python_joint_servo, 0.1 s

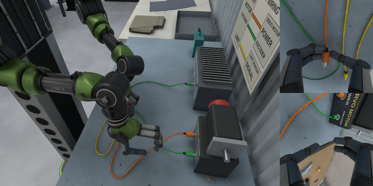R joints 3 -21 112 -13 -86 -9, 431 -270 137, 70 -9 -71, 71 25 66, 33, tips 0 -25 130, 12 25 131, -12 25 130. L joints -47 -4 84 23 -101 49, 284 -31 34, 16 1 -99, -99 -3 -16, 11, tips 0 15 127, 12 -10 130, -12 -16 130. Torso joints 844. Base. Camera 460 -523 645, -16 68 -71, 98 19 -4
right.servo_j([0.044, -0.368, 1.961, -0.230, -1.498, -0.162])
right.gripper.move(0.033)
right.move_thumb(0.000, -0.025, 0.130)
right.move_index(0.012, 0.025, 0.131)
right.move_middle(-0.012, 0.025, 0.130)
left.servo_j([-0.812, -0.065, 1.471, 0.400, -1.767, 0.851])
left.gripper.move(0.011)
left.move_thumb(0.000, 0.015, 0.127)
left.move_index(0.012, -0.010, 0.130)
left.move_middle(-0.012, -0.016, 0.130)
torso.move(0.844)
base.move(0.000, 0.000, 0.000)

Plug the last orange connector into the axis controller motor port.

left.servo_j([-0.764, -0.114, 1.604, 0.354, -1.814, 0.722])
left.gripper.move(0.000)
left.move_thumb(0.000, 0.003, 0.119)
left.move_index(0.012, 0.000, 0.124)
left.move_middle(-0.012, -0.004, 0.124)
